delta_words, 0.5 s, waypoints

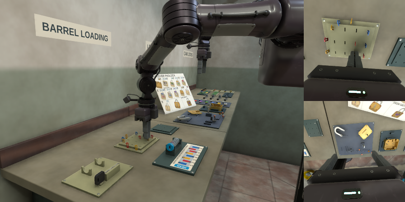R 294 39 1158, 0 100 0, 43 0 90, 110. L -13 290 758, 3 100 -2, 45 0 90, 1. Base. Camera 325, 0 19 98, 100 -3 0

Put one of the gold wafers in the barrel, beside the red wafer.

R right 0 tipaway 0 L right 5 up 27 near 5 tipaway 0 close 1
